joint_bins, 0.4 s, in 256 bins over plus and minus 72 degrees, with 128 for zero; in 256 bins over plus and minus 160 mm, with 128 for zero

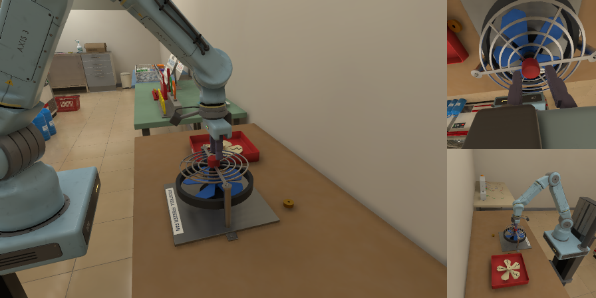R joints 24 27 24 112 -29 51 -5, 515 -42 158, 0 0 -100, 1 -100 0, 35. Torso joints 522. Base. Camera 356 -621 429, 28 87 -41, 95 -31 -2

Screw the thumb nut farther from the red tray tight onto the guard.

132 145 132 91 114 154 81 125 128 128 128 128
